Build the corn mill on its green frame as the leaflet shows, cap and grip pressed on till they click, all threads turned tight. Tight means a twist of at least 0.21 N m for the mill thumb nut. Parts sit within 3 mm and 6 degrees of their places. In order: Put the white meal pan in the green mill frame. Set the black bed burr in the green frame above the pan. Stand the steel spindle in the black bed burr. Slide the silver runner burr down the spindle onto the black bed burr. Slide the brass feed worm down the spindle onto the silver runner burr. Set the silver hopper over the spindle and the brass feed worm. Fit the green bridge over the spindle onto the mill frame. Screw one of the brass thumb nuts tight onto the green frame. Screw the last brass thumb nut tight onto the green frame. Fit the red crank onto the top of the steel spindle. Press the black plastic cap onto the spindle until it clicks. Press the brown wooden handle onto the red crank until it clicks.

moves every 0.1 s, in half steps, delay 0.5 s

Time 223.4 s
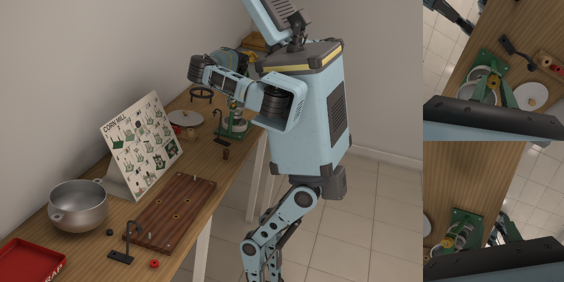C527 R595711805500600501598500520043e670655818 L549713749500600500400500507029e508650683

L500500500500612502500e500496502
L500500500502610502500
L500500502502610500500
L500500500502610500500
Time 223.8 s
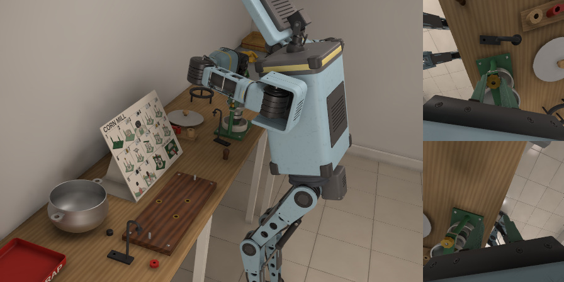C527 R595711805500600501598500520043e670655818 L549713749501600500437500578029e508652683

L500500502502610500500
L500500500502610502500
L500500500502612502500
L500500500500610500500
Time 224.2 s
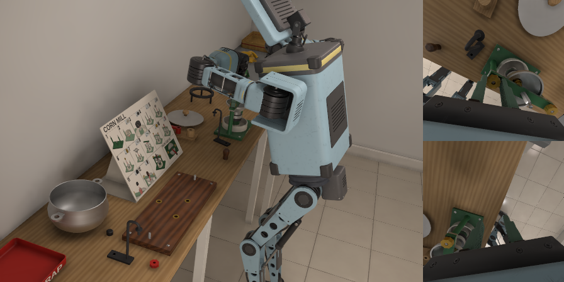C527 R595711805500600501598500520043e670655818 L549713749500600500504500600029e508652684

L500500502500610500500
L500500502502610500500
L500500502502604500504
L500500500500564500500
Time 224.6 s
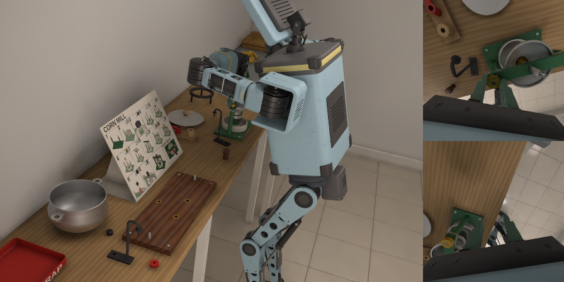C527 R595711805500600501598500520043e670655818 L549713749500600501582500557029e508653684

L500500500500524500500
hold
hold
hold
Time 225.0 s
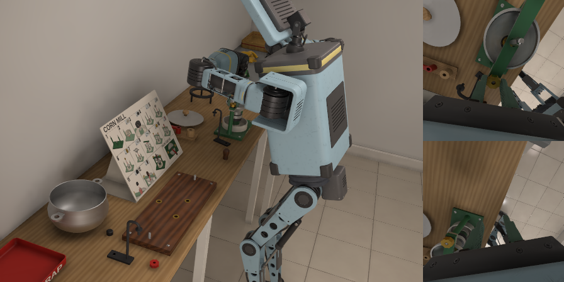C527 R595711805500600501598500520043e670655818 L549713749500600500598500479029e508654683

hold
L500500502500454500510e500492500
L500500502500408500509
L500500500500392500500
L500500498500390498500
L498500500500390498500
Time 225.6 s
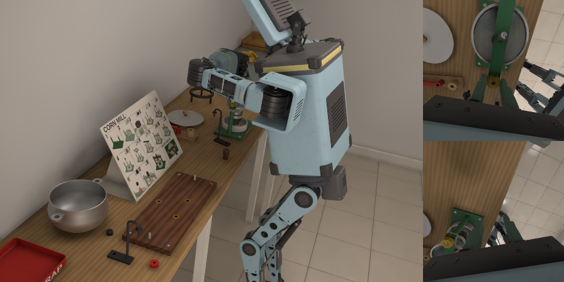C527 R595711805500600501598500520043e670655818 L549713749500600500592500460029e508654683

L500500500500390498500
L500500500498390500500
L500500500498390500500
L500500500500390500500
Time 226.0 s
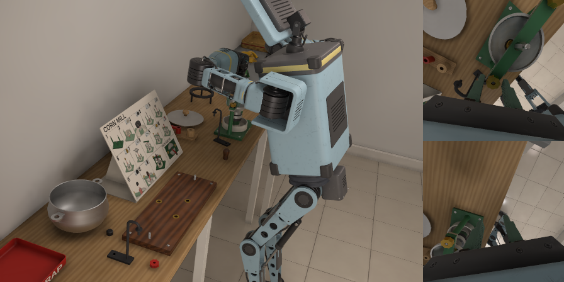C527 R595711805500600501598500520043e670655818 L549713749500600501599500512038e508653684

L500500500500390498500
L500500500500390498500
L500500500500390500500
L500500500500388500500e502490500
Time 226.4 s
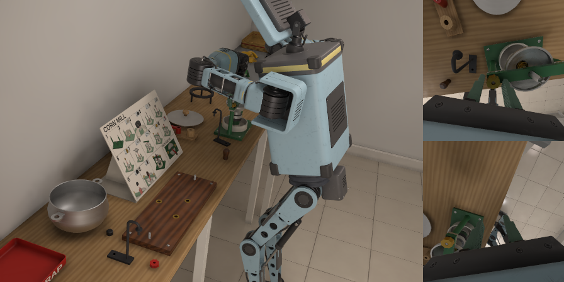C527 R595711805500600501598500520043e670655818 L549713749500600500558499581038e508653684

L500500500500390500500
L500500500500390500500
L500502500500390498500
L500500500500390498500
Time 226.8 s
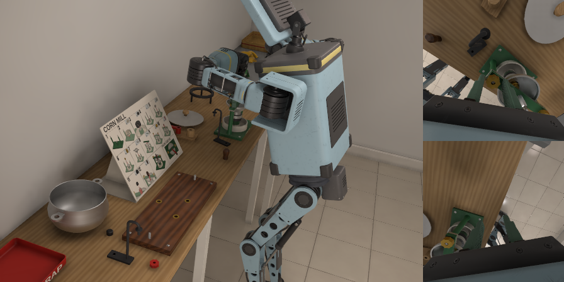C527 R595711805500600501598500520043e670655818 L549713749501600500481500598038e508652684

L500500500498390498500
L500500500498390500500
L500500500500390500500
L500500500500390500500e500488500
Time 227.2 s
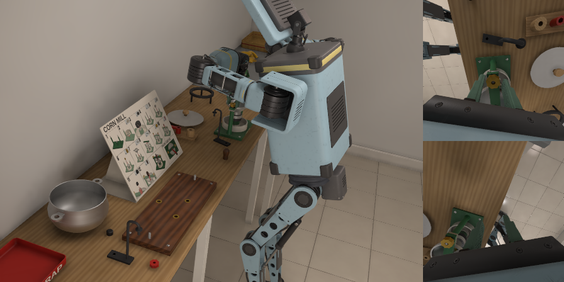C527 R595711805500600501598500520043e670655818 L549713749500600501415500552038e508651683

L500500500500390498500
L500500500500390498500
L500500500498388500500
L500500500498390500500
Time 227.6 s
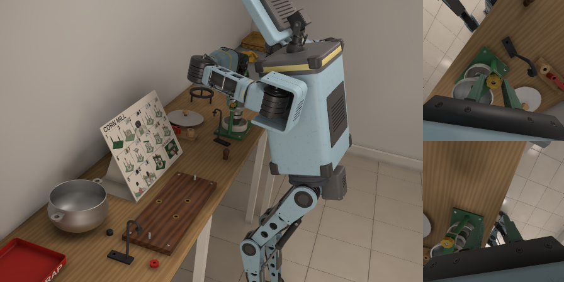C527 R595711805500600501598500520043e670655818 L549713749501600500401501483038e509650684

L500500500500390500500
L500500500500390498500
L500500498500398498500
L500500500500436500500
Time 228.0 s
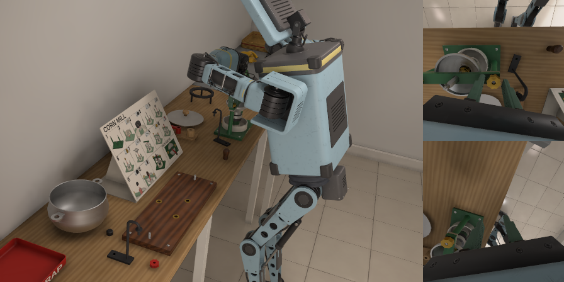C527 R595711805500600501598500520043e670655818 L549713749501600501455501411038e508649683

L500500500
hold
hold
L500500500500546500485
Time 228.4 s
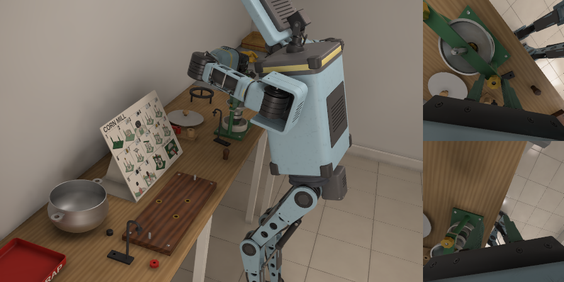C527 R595711805500600501598500520043e670655818 L549713749501600501535501406038e509647684

L500500500500592500500
L500500500500608500500
L500500500500610502500
L500500500500610502500
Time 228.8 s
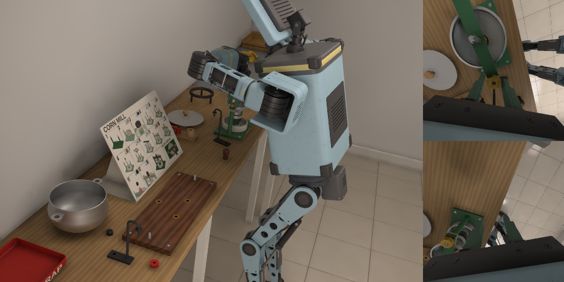C527 R595711805500600501598500520043e670655818 L549713749500600501560501420038e509647684

L500500500500610500492
L500500500502610500500
L500500500502606500500e500498500
L500500500500580500500
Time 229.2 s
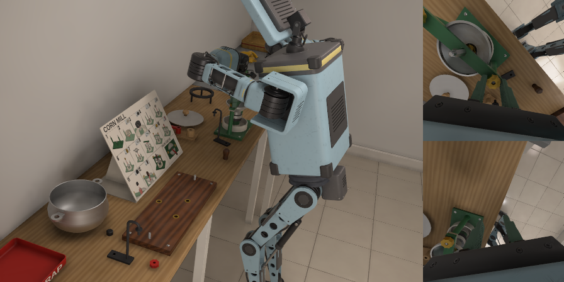C527 R595711805500600501598500520043e670655818 L549713749501600501510500400029e509648684

L500500500502552500500
L500500500502540500500
L500500500500536500500
L500500500500536500500
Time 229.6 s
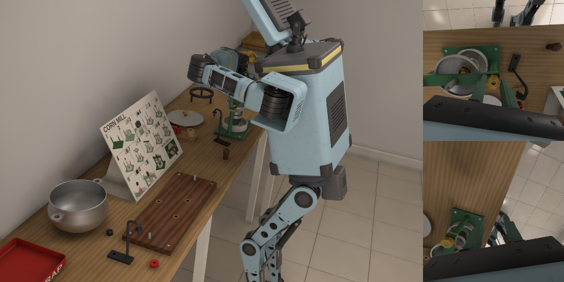C527 R595711805500600501598500520043e670655818 L549713749500600500434501425029e508650684

L500500500500540500500
L500500500500566500500
L500500500500594500500
L500500500502608500500
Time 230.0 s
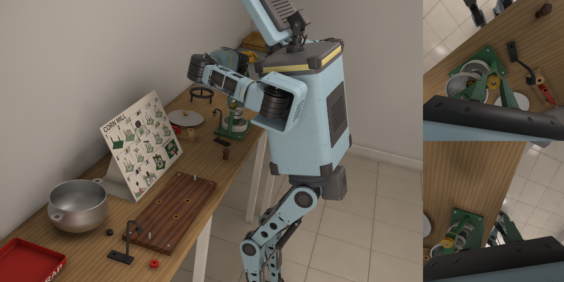C527 R595711805500600501598500520043e670655818 L549713749500600501407501463029e508649684

L500500500502610502500
L500500500502610502500
L500500500500610502500
L500500500500612502500
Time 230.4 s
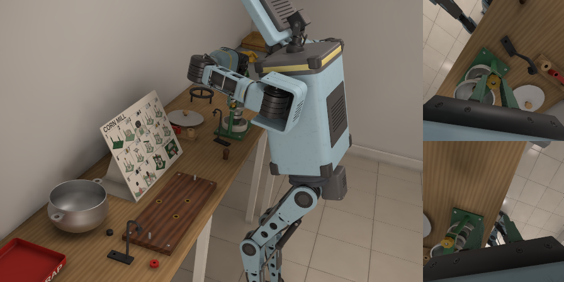C527 R595711805500600501598500520043e670655818 L549713749500600500400500498029e508650684

L500500500502610500500
L500500500502610500500
L500500500502612502500
L500500502502610502500
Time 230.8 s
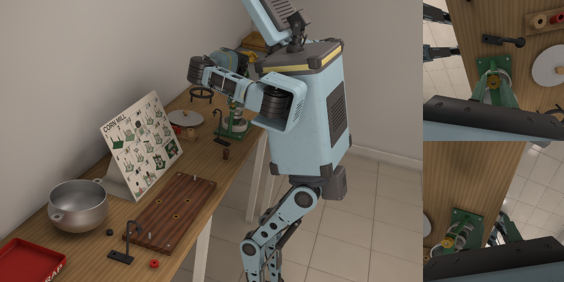C527 R595711805500600501598500520043e670655818 L549713749501600501430500571029e508652683

L500500502502610500500e500496500
L500500500500610500500
L500500500502610500500
L500500500502610500500
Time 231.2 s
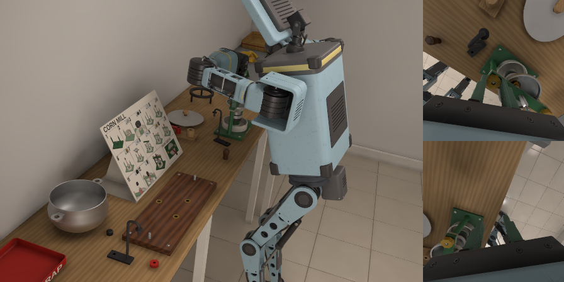C527 R595711805500600501598500520043e670655818 L549713749501600500505500600029e508653684

L500500502502610500500
L500500502500610500500
L500500502500604500500
L500500502502566500500
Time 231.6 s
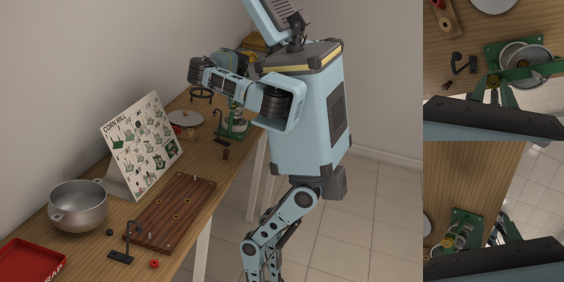C527 R595711805500600501598500520043e670655818 L549713749500600500576500564029e508652684

hold
hold
hold
L500500502500454500510
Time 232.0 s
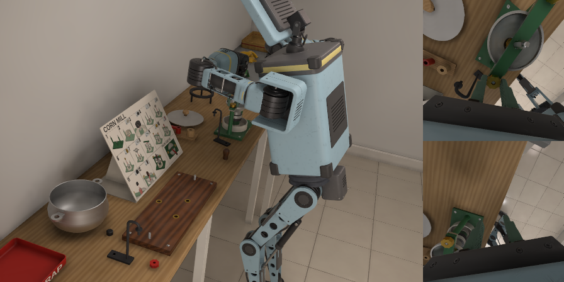C527 R595711805500600501598500520043e670655818 L549713749501600500599499488029e508653684

L500500502500408500508
L500500502500390500500
L500500500500390500500
L500500498500390500500e500492500
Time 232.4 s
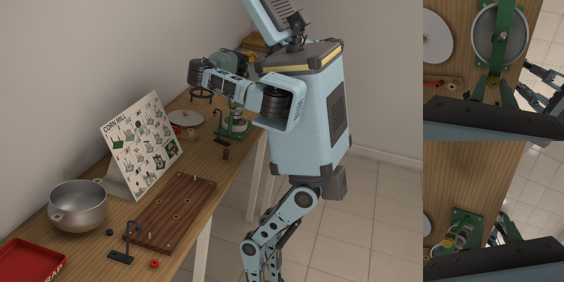C527 R595711805500600501598500520043e670655818 L549713749501600500592499460029e508654683

L500500498500390498500
L500500500500390498500
L500500500498390498500
L500500500498390498500
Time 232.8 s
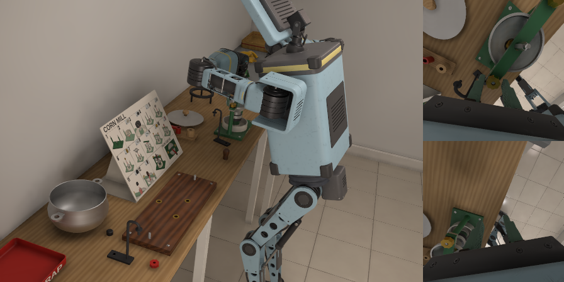C527 R595711805500600501598500520043e670655818 L549713749500600501599500512037e508654684

L500500500500390500500
L498500500500390500500
L500500500500390500500
L500500500500390500500
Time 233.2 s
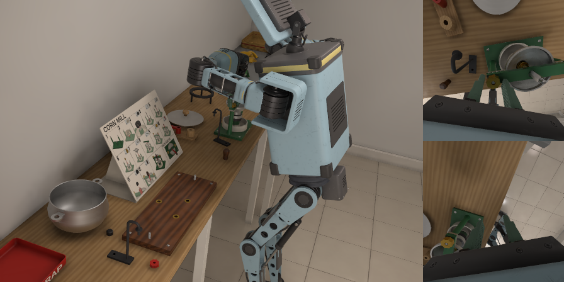C527 R595711805500600501598500520043e670655818 L549713749500600501559499581037e508653683

L500500500500390498500
L500500500500390498500e502490500
L500500500498390500500
L500500500500390500500
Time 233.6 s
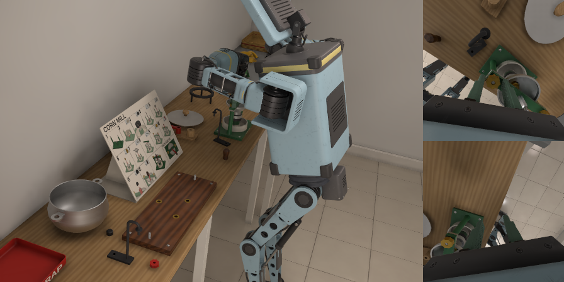C527 R595711805500600501598500520043e670655818 L549713749500600501491499600037e508652684

L500502500500390498500
L500500500500390498500
L500500500498390500500
L500500500498390500500
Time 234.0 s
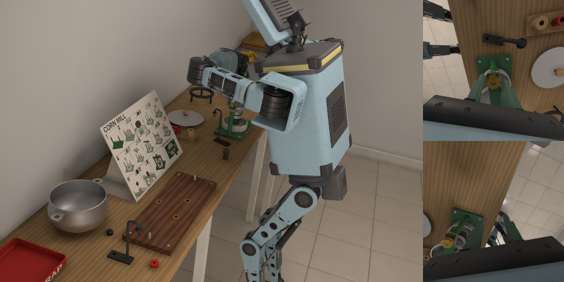C527 R595711805500600501598500520043e670655818 L549713749501600501415500552037e508651683

L500500500500390500500
L500500500500390500500
L500500500500390498500
L500500500500390498500
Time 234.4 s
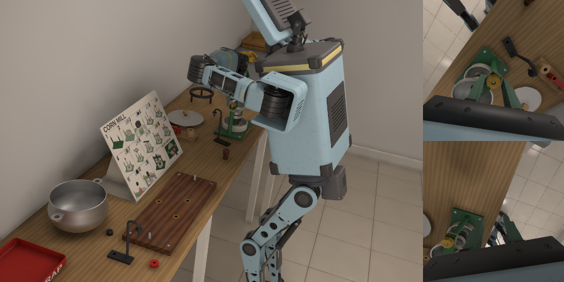C527 R595711805500600501598500520043e670655818 L549713749501600501404501473037e508650683

L500500500498390500500e502486502
L500498500498390500500
L500500500500398500500
L500500500500436500500
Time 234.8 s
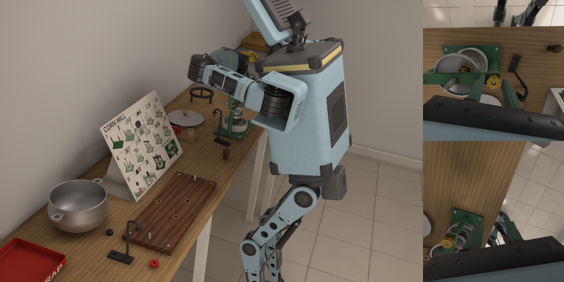C527 R595711805500600501598500520043e670655818 L549713749500600501454501411037e509649684

hold
hold
L500500500500500500500
hold
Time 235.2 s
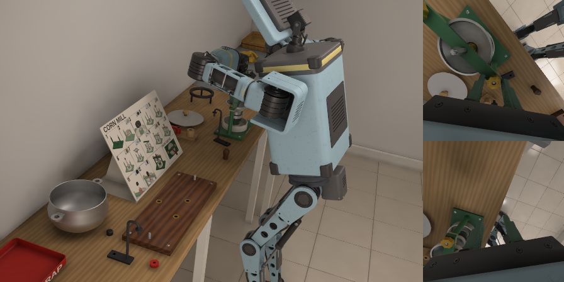C527 R595711805500600501598500520043e670655818 L549713749500600500524500403037e509647684

hold
L500500500500546500486
L500500500500592500500
L498500500502608500500
L498500500502604500500
L498500500500580502492
